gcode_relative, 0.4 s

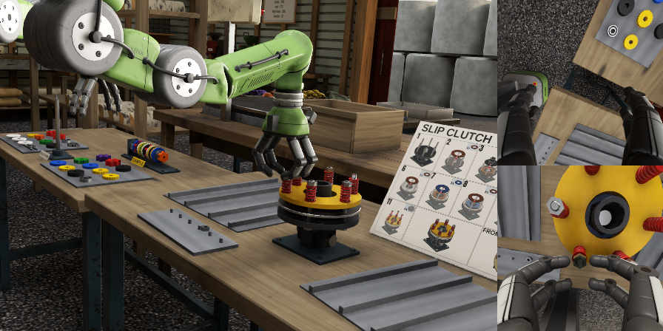R 493 -276 979, 0 0 -100, -17 -98 0, 24, tips 19 -20 130, 18 20 131, -18 19 130, -18 -20 130. L 622 416 1036, 1 0 -100, 100 9 1, 126, tips 19 74 147, 18 -74 147, -18 -74 146, -18 74 147. Base. Camera -482 -799 1250, 83 52 -22, 54 -84 6

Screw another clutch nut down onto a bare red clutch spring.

T1 G91 G1 X-1.1 Y0.5 Z-0.3 A0.0 B0.0 C-0.2 S22.7
T1 M100 (thumb) 0.0 3.0 0.0
T1 M100 (index) 0.0 -2.6 -0.5
T1 M100 (middle) 0.0 -1.6 0.4
T1 M100 (ring) 0.0 2.1 0.5
